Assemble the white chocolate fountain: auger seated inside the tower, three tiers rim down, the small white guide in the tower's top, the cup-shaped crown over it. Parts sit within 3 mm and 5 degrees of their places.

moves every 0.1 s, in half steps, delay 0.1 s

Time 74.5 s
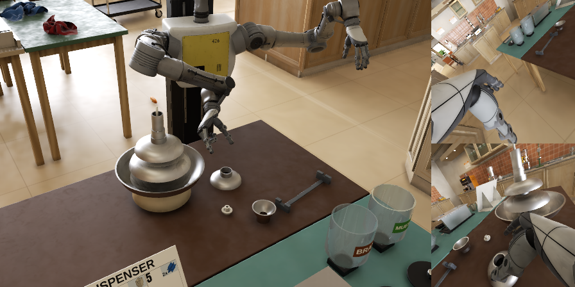C533 R510726587552561440425499434058t510500634i517601636m507547580r489544571e445646603 L652683696500600500466500594104t509510633i525388635m507387635r489387631e631692783

R499552482502502500500
R497530488502502500500
R498512494
R498504500
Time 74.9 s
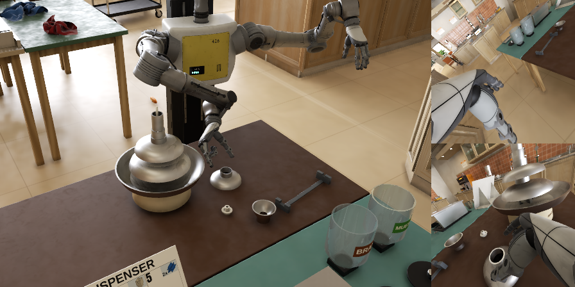C533 R511736583551561439423500436058t510500634i517601636m507547580r489544571e448654602 L652683696500600500466500594104t509510633i525388635m507387635r489387631e631692783

hold
R498498500
hold
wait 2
R504512494t500501500i500499500
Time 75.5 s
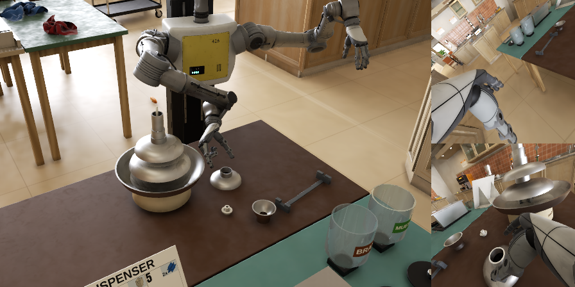C533 R511736583551561439423500436058t510500634i517601636m507547580r489544571e448654602 L652683696500600500466500594104t509510633i525388635m507387635r489387631e631692783

R507526487t501504500i500495500
R511532483t501508500i499492500
R513530483t502510500i500490500
R509526487t502510500i500489500
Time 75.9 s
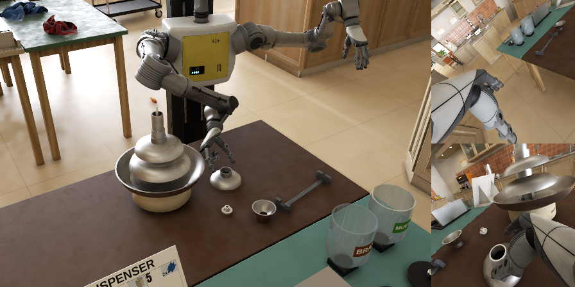C533 R513741580550561439423500436052t511504634i516597636m507547580r489544571e450658602 L652683696500600500466500594104t509510633i525388635m507387635r489387631e631692783

R505520490t502510500i500489500
Rt502510500i500489500
R498502500t502509500i500489500
Rt501508500i500495500
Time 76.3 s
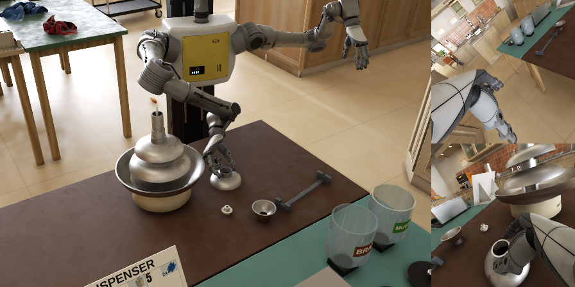C533 R515746578550561439423500436032t513517634i516583636m507547580r489544571e451662601 L652683696500600500466500594104t509510633i525388635m507387635r489387631e631692783

Rt500499500i500499500
Rt500506499i501489498m500500499r500500499
Rt501517496i503478494m500500496r500500497
R498492502t502526493i504472491
